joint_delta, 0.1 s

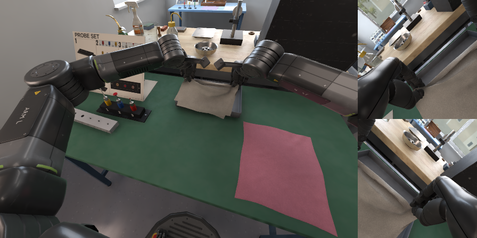R joints 99 22 -86 84 -130 67 -122, 660 -40 957, 22 0 -98, 96 17 21, 0, tips 14 42 122, 22 50 126, 4 53 123, -12 47 121, -28 49 110. L joints 101 37 -88 89 55 -61 52, 661 145 956, 21 0 -98, -97 15 -21, 0, tips 14 -38 123, 22 -50 126, 4 -55 124, -13 -47 122, -27 -49 109. Torso joints 212. Base. Camera 135 26 1295, 62 22 -75, 29 -96 -4

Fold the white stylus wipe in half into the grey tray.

R464473482423441422499500t505526487i497478490m501496498r500500500l500500500 L460470486426439577504500t505472487i497521490m500506497r500500500l500499500 B500500500
